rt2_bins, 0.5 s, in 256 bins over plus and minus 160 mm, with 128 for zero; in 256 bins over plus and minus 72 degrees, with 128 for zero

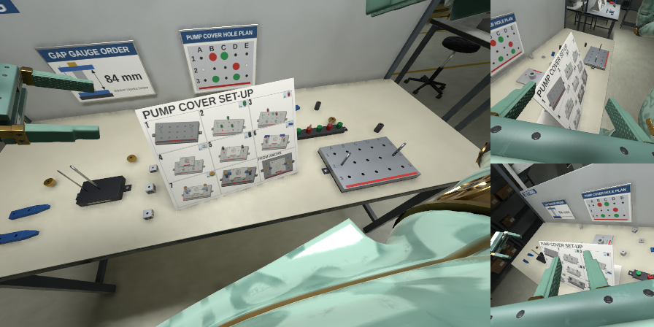R 351 -362 1310, 76 48 -44, 40 -88 -26, 34. L 469 89 1199, 5 -90 -44, -100 -1 -9, 110. Base. Camera 124 -32 1390, 53 -26 -80, -44 -90 0

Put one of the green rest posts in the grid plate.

0 161 107 45 116 146 118 175 128 128 128 128 128 128 0 128 128 128
